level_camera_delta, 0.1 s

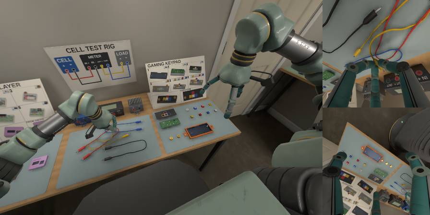R 238 305 347, 0 100 0, -93 0 -37, 142, tips 0 -82 147, 71 41 147, -71 41 147. L -262 530 372, 15 97 21, -97 18 -17, 4, tips 0 13 145, 6 -7 144, -5 -7 144. Base. Camera 589, 0 71 70, 100 0 0

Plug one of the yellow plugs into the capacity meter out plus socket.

R500500500500500500500 L497501510500500500503t500482490i482515485m518514484 B500500500
